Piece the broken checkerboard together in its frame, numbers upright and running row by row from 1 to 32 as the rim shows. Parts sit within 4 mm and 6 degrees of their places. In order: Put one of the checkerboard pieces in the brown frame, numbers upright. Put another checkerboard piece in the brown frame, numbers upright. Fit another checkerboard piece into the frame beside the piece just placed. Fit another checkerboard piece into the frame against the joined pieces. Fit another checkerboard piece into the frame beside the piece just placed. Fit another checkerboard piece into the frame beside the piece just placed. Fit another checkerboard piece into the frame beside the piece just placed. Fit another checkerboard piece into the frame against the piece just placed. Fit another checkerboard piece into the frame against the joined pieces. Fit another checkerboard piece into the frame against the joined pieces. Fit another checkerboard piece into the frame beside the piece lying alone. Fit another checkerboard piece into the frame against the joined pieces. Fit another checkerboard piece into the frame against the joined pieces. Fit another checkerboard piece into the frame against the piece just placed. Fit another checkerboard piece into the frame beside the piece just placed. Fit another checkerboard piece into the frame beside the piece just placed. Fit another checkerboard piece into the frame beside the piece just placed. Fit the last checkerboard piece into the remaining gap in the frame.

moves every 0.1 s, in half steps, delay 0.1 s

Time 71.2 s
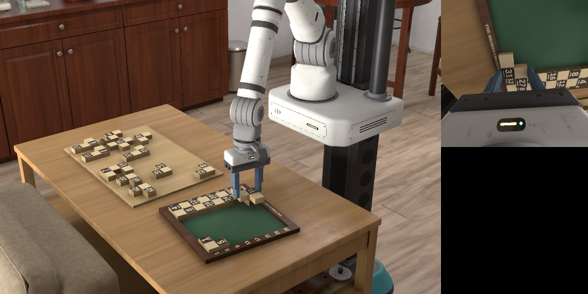C526 R514701588500600501411501455055e537565636

R508506487
R502500496500498500500
hold
hold
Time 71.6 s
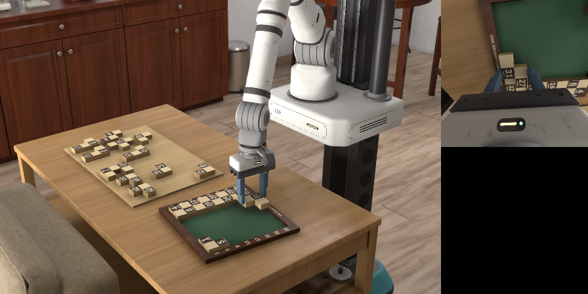C526 R516702585500600500412500452055e539567633

hold
R500502500
hold
R500504500
R500506500
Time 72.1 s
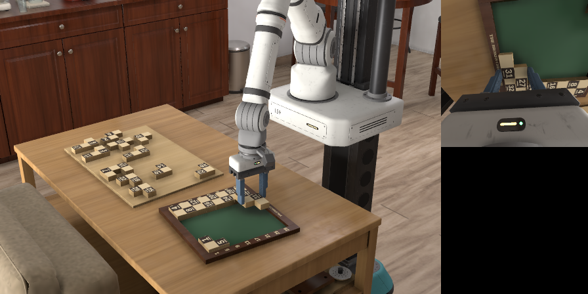C526 R516702585500600500412500452055e539567633

R501510502
R501512502
R500512504
R500512504
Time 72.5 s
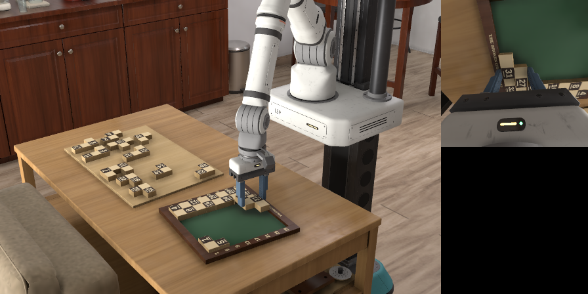C526 R516704585500600500412500452055e539568632

R500510504
R501510502
R500508500
R500506500
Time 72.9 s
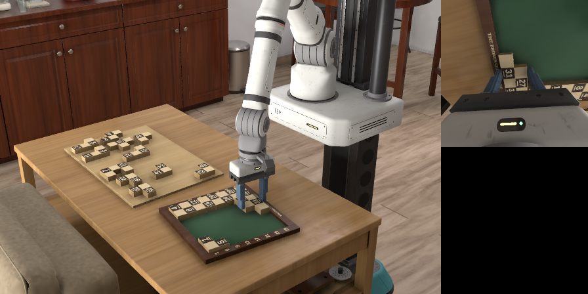C526 R516707586500600500412500452055e538570631

hold
R501502502500502500510
R501502502500502500506
R500502500500500500500
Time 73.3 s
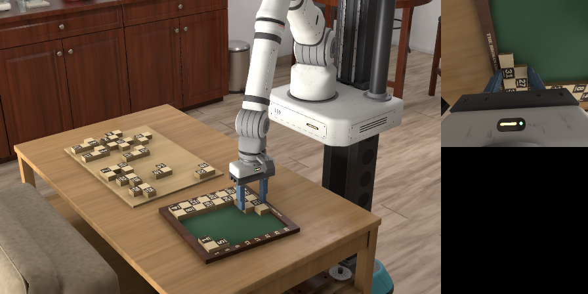C526 R516707586500600500412500453055e538570631

R500500500
hold
R501494502
R500490500
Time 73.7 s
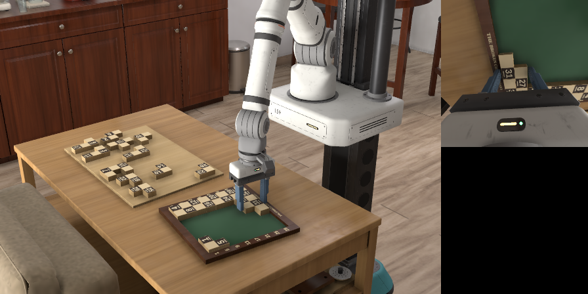C526 R516707586500600500412500452061e538570631

R500482500
R498474501
R497470507
R489470516500498500503
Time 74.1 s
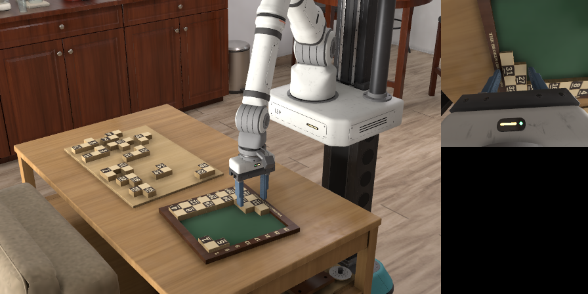C526 R516703586500600500412500452061e539568632

R475476538
R460482559500496500500
R447490580500494500500
R438494592500492500500
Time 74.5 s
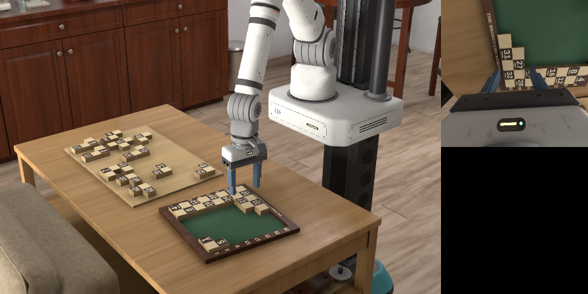C526 R510699595500600500413500450064e537563638

R434498597500492500500
R433502598500492500500
R434506597500492500500
R436508596501492502500
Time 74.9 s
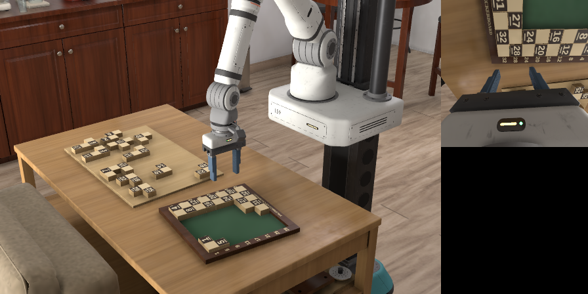C526 R497699614500600499416500446064e528560648

R442512587503494501500
R450512573503494501500
R466512551
R481508529
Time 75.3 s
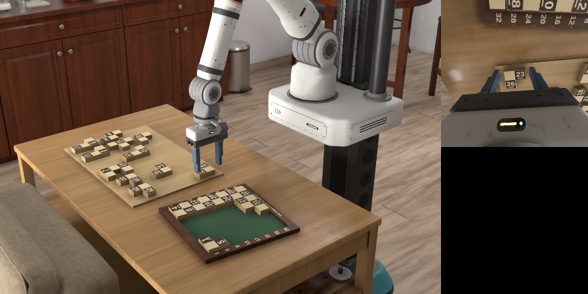C526 R486701631500600500419500442064e519560657

R493504512
hold
hold
hold
R500508500
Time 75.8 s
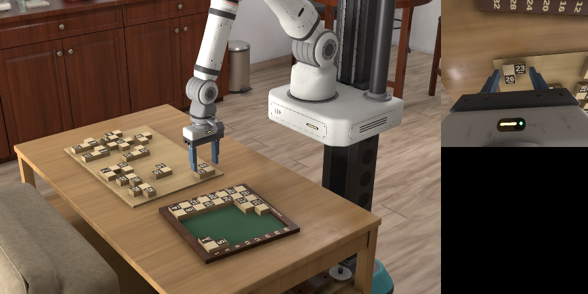C526 R484702633500600500419500442064e517560659

R500516500
R500522500
R500520500
R500514500
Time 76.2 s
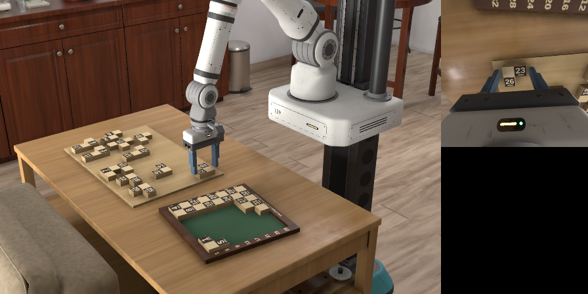C526 R484705633500600501419500442064e516562657

R500508500498500501481
hold
hold
hold
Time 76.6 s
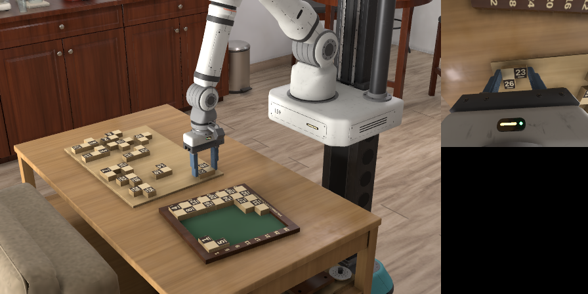C526 R484707633500600500419500442055e515563657

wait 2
R500498500
R500492500
R500484500
R501474502
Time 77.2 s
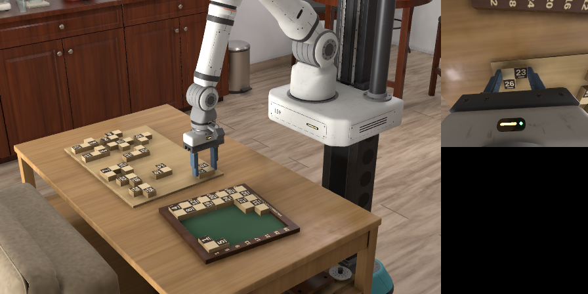C526 R484706633500600500419500442054e515563657

R500468500
R503466493502504499500
R506470484502514499500
R517476463500532500500
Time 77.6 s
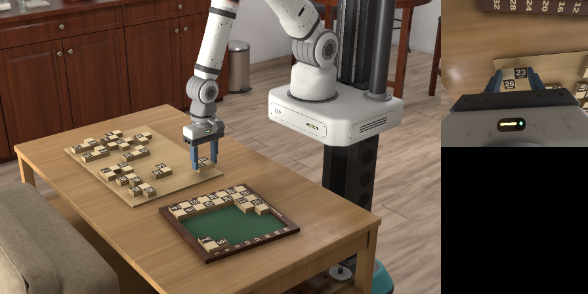C526 R484701633500600500418500442054e518559659

R525484443500550500500
R534490421500568500500
R538494408500578500500
R541498405500584500500
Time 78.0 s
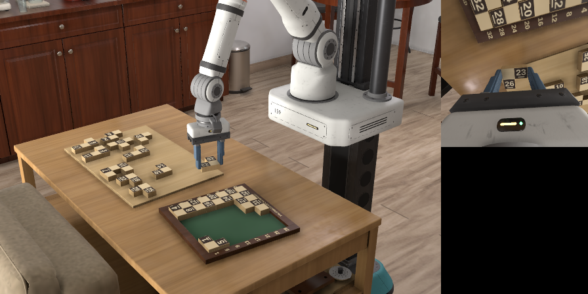C526 R489697622500600500404500471054e523558655

R541500405499584498500
R541502405499584498500
R541502405498584501500
R543508405498584501500
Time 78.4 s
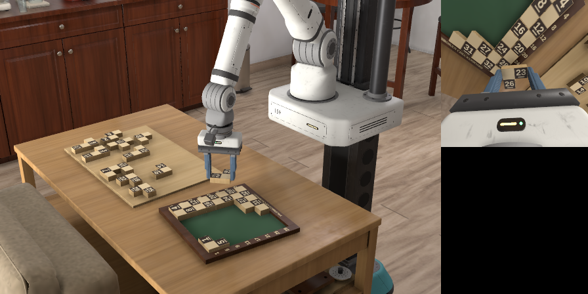C526 R497697603500600501404500528054e529562645

R542514406500584500500
R537520414499576498500
R532520427500564500500
R522516453498544501500
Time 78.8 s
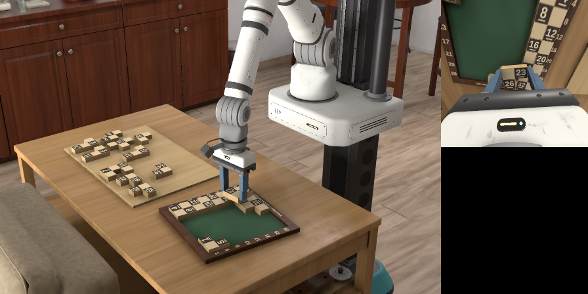C526 R505699584500600501434499575054e534568634

R511512474498526501500
R503506491
R501502497499504498500
hold
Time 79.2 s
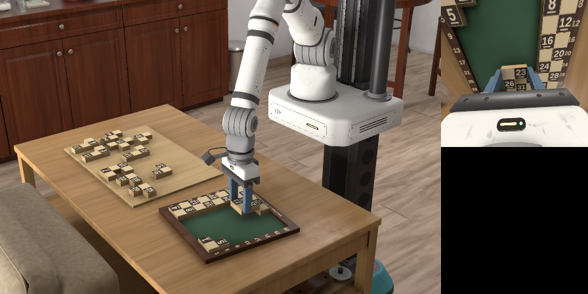C526 R508702577500600500452500588054e535572630

hold
R500500500
hold
R500502500
R500506500
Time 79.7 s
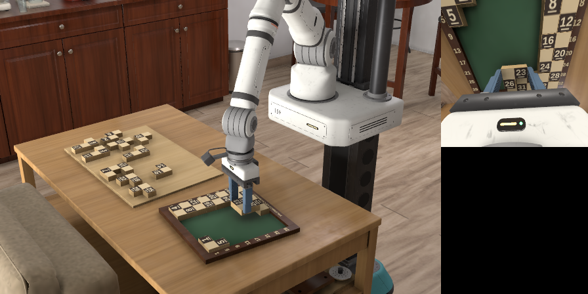C526 R508702577500600500453500588054e535572630

R500510500
R501512502
R501512502
R502512503
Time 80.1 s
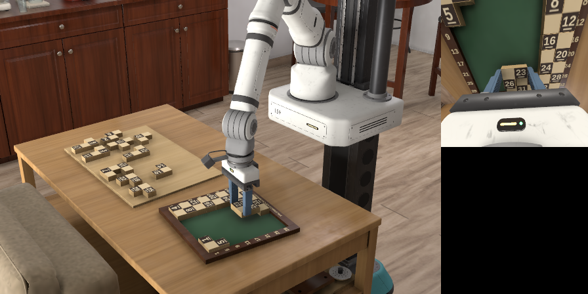C526 R508704577500600500453500588054e535573629

R501510502
R501510502
R501508502
R501506502
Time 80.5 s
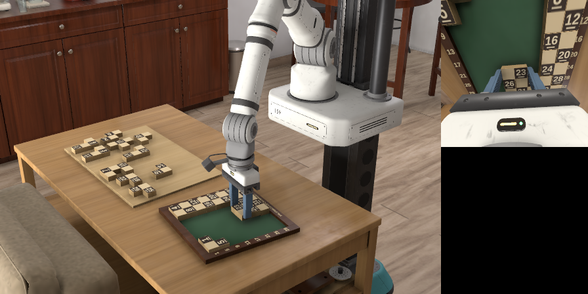C526 R508707578500600500453500588054e534575629

hold
R500500500500498500510
R500500500500498500507
hold
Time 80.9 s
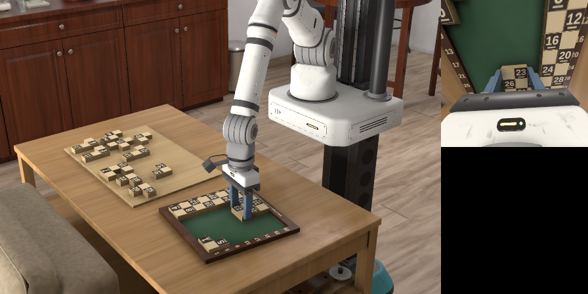C526 R508707578500600500452500588054e534575628

hold
hold
R500496500
R500490500
R500480500
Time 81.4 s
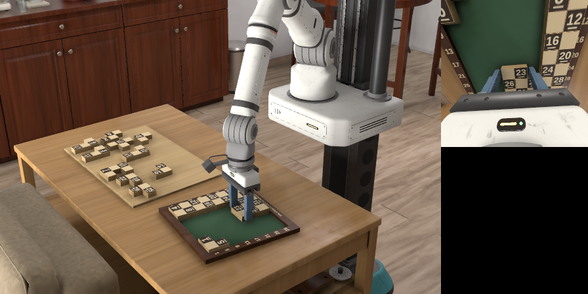C526 R508707578500600500452500588061e534575628

R499474503
R495470508
R488470518500500500503
R473472539
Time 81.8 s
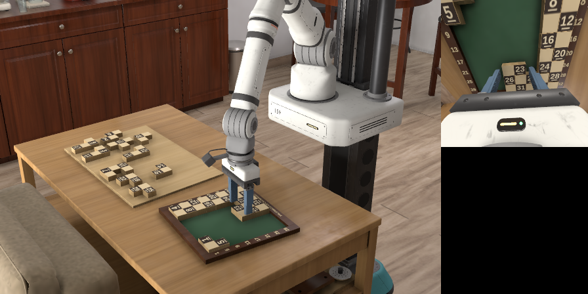C526 R508703578500600500452500588061e535572630

R456478564
R442488587500498500500
R434494600
R430498605500496500500
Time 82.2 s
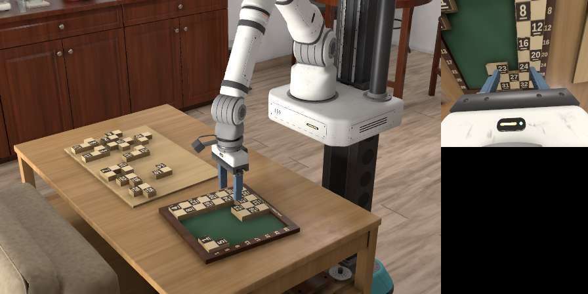C526 R500698590500600499452501588064e531566638

R429500608
R429500608501498502500
R428500606501498502500
R428500606
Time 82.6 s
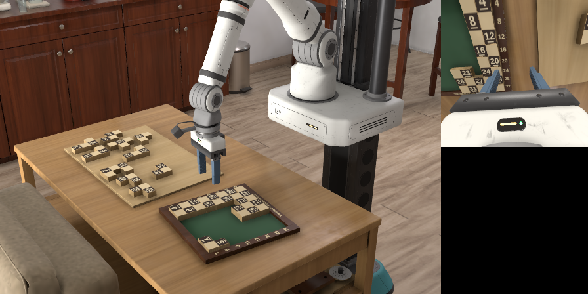C526 R486698611500600499450501587064e522563649

R428500606501498502500
R428498606503496501500
R430498605
R428500606500498500500
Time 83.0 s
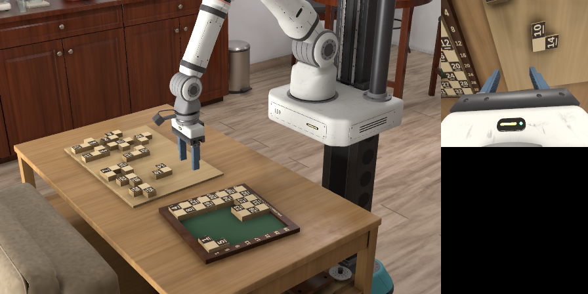C526 R472698633500600499448500586064e514562661

R428502606500498500500
R428500606
R430498605501498502500
R430500605501496502500
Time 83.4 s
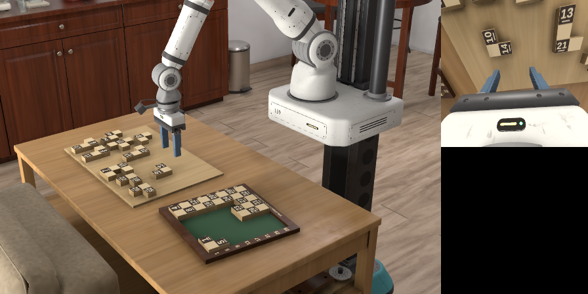C526 R457698654500600499447501585064e506563674

R428502606
R428506606
R430508605502498499500
R438512595
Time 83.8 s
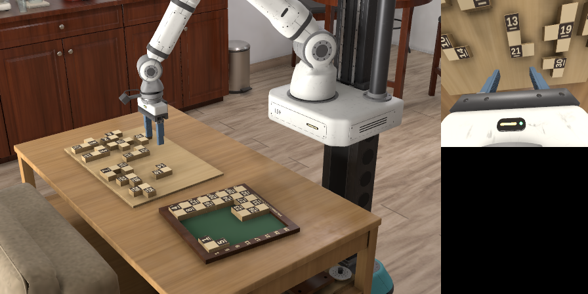C526 R443699676500600499445501584064e499566687

R447514580501498502500
R463512553501498502500
R479508530
R490502511
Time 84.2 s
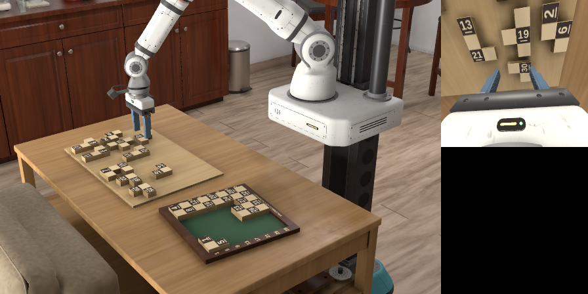C526 R433701692500600500444500583064e492572696

R498500504
hold
hold
hold
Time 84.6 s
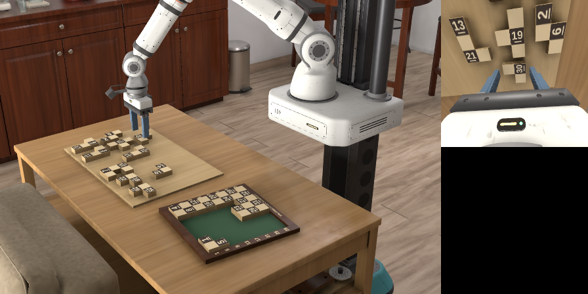C526 R431702694500600500444500583064e492573697

R500510500
R500520500500502500500
R500524500
R499520498
R500512500
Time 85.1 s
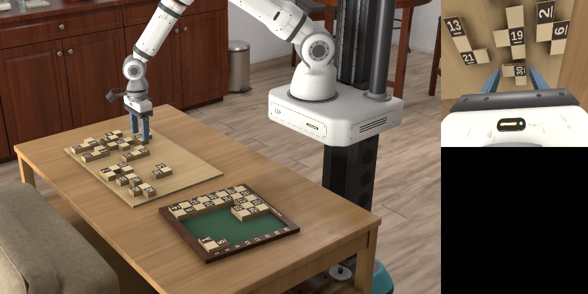C526 R431705694500600500445500583064e490574697

R500508500500500500481
hold
hold
hold
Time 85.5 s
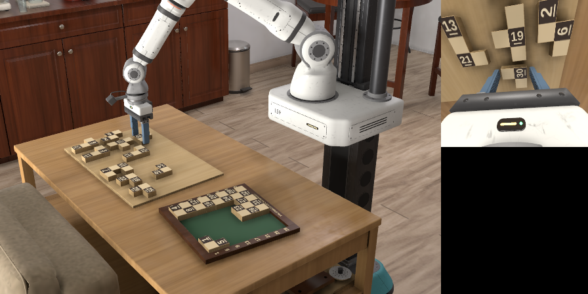C526 R431707694500600500445500583061e489576696

hold
hold
hold
R500494500
R500486500
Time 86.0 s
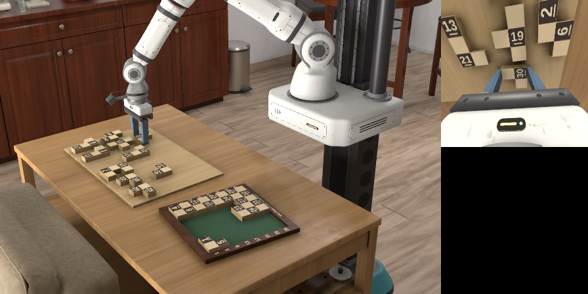C526 R431707694500600500445500583054e489576696

R502474499
R502466499
R507464493500502500500
R515470483500506500500
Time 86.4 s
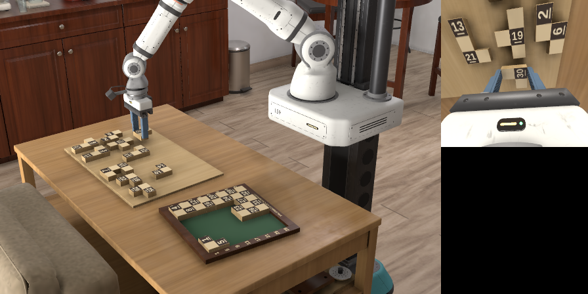C526 R431701693500600500445500583054e492573697

R532476458500516500500
R551482431500528500500
R569488408500536500500
R580494396500540500500
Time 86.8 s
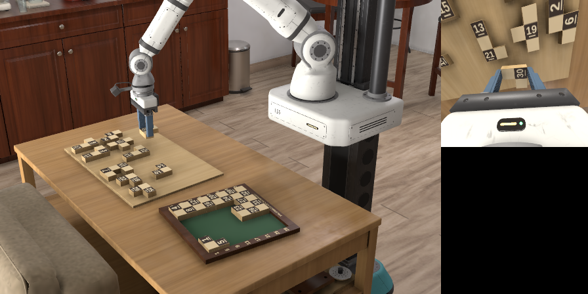C526 R439697683500600500457500590054e496567692

R584498391500544500500
R584500391499544498500
R585500392499544498500
R584500391499544498500
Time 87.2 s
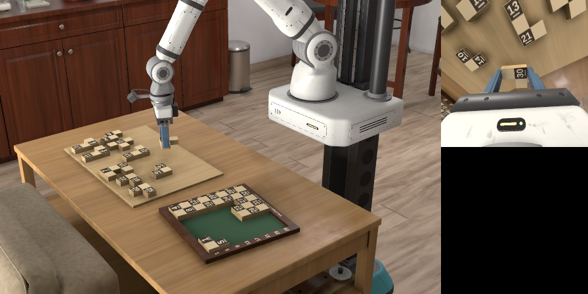C526 R455697661500600500485499599054e504562680

R586500390500544500500
R585500388500544500500
R586498390499544498500
R584498391497544499500
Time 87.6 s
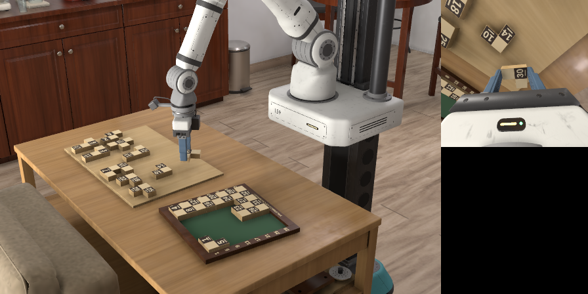C526 R472697639500600501516499599054e513559666

R584500391497544499500
R586500390500544500500
R585500388500544500500
R585500388499544498500
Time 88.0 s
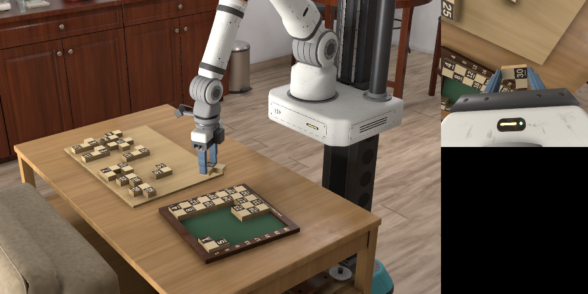C526 R489697617500600501545499589054e523559654

R583502389499544498500
R583502389499544498500
R585508388500544500500
R584514391498544501500
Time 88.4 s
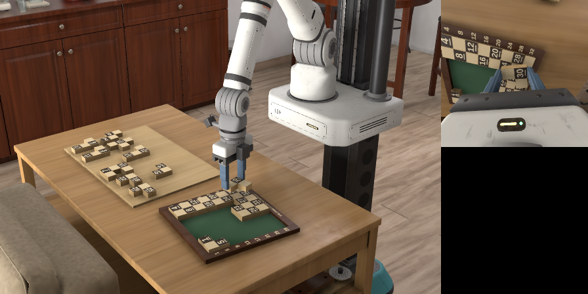C526 R506697595500600501570499571054e533562642

R576520401498540501500
R563520417497534499500
R541516442499524498500
R524512468499514498500
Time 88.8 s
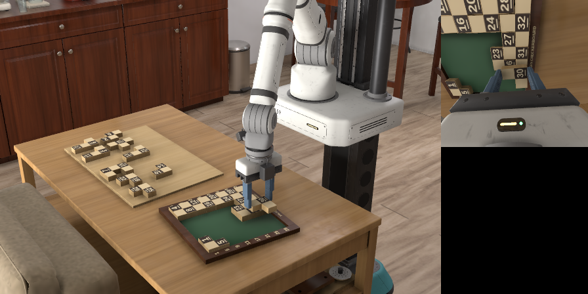C526 R520701576500600500586500551054e542569630

R510506486
hold
hold
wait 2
R498500501
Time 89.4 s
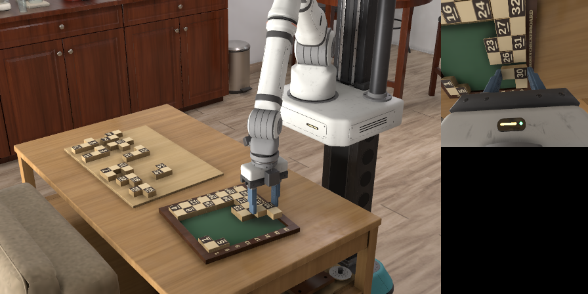C526 R522702573500600500588500547054e543571627

R498502501
R498504501
R500506500
R500508500
R501512502
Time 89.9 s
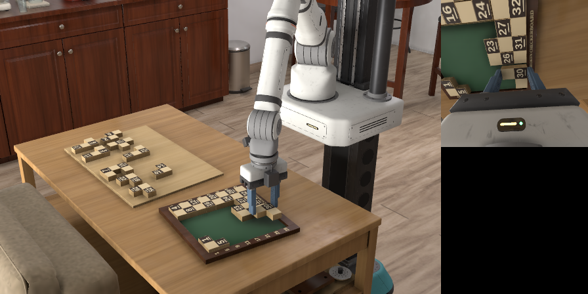C526 R522703573500600500588500547054e543572627

R499512503
R500512504
R499510503
R501510502
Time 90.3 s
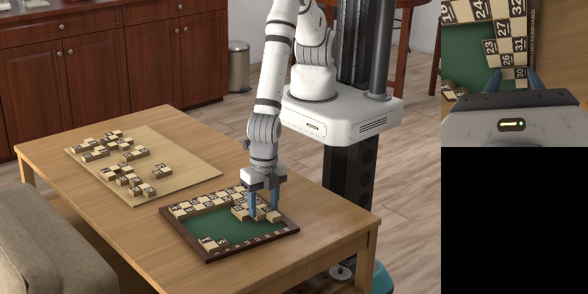C526 R522705574500600500588500548054e543573626

R501508502
R501506502
R500504500
R500502500500500500510
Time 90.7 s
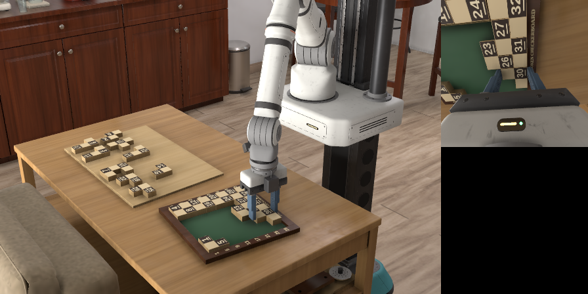C526 R522707574500600500588500548054e542574626

R500502500500500500507
hold
hold
R500496500
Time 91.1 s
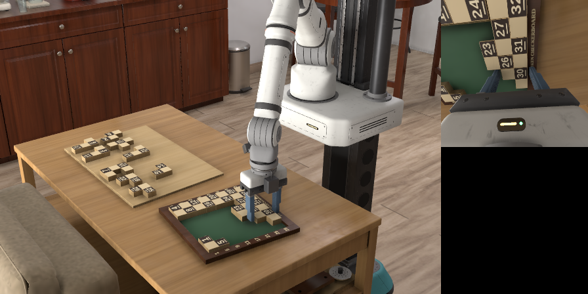C526 R522708574500600500588500548061e542574625

R500494500
R500488500
R500482500
R498476501
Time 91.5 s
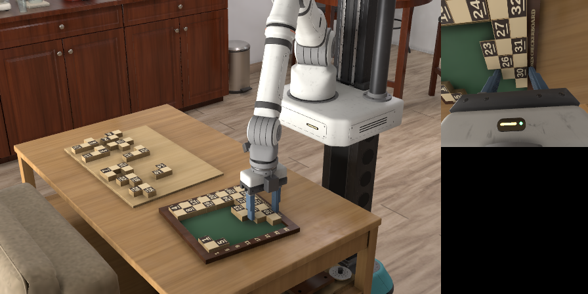C526 R522707574500600500588500547061e543573626

R493472504500496500500
R482470512500490500503
R457474525500476500500
R430480538500462500500
